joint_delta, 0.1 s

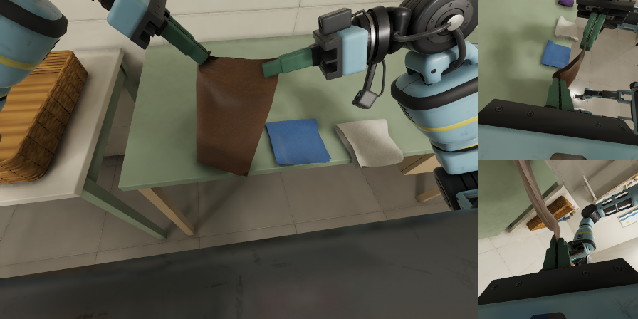R joints 73 39 -22 120 -81 69 -2, 472 -101 1089, 17 93 -34, -91 28 31, 2. L joints 105 22 -48 93 96 -89 -21, 520 13 1094, -1 -67 -74, -100 -1 2, 2. Torso joints 391. Base. Head -8 58. Camera 188 -10 1279, 52 -7 -85, -14 -99 0

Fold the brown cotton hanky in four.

R554493486474524552456498 L492511519532511511520498 B500500500 E500500
